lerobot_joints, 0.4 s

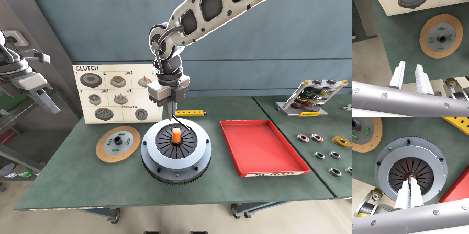R joints 135 -2 -132 93 -37 58 19, 405 17 220, -1 0 -100, 66 -75 0, 5. L joints 78 72 -62 95 -92 108 1, 419 419 233, 0 0 -100, -34 -94 0, 24. Torso joints 465. Base. Head 0 45. Camera 122 0 490, 71 0 -71, 0 -100 0
{"right_j1.pos": 134.6, "right_j2.pos": -2.2, "right_j3.pos": -132.2, "right_j4.pos": 92.5, "right_j5.pos": -36.6, "right_j6.pos": 58.4, "right_j7.pos": 18.6, "right_grip.pos": 5, "left_j1.pos": 78.3, "left_j2.pos": 72.5, "left_j3.pos": -61.7, "left_j4.pos": 94.9, "left_j5.pos": -92.0, "left_j6.pos": 107.5, "left_j7.pos": 1.3, "left_grip.pos": 22, "t1.pos": 464.9, "forward.pos": 0.0, "left.pos": 0.0, "turn_left.pos": 0.0, "pan.pos": 0.1, "tilt.pos": 45.0}

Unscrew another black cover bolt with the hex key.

{"right_j1.pos": 126.0, "right_j2.pos": -6.1, "right_j3.pos": -128.5, "right_j4.pos": 76.8, "right_j5.pos": -40.5, "right_j6.pos": 66.5, "right_j7.pos": 66.7, "right_grip.pos": 0, "left_j1.pos": 78.3, "left_j2.pos": 72.5, "left_j3.pos": -61.7, "left_j4.pos": 94.9, "left_j5.pos": -92.0, "left_j6.pos": 107.5, "left_j7.pos": 1.2, "left_grip.pos": 22, "t1.pos": 464.9, "forward.pos": 0.0, "left.pos": 0.1, "turn_left.pos": 0.0, "pan.pos": 0.0, "tilt.pos": 45.0}
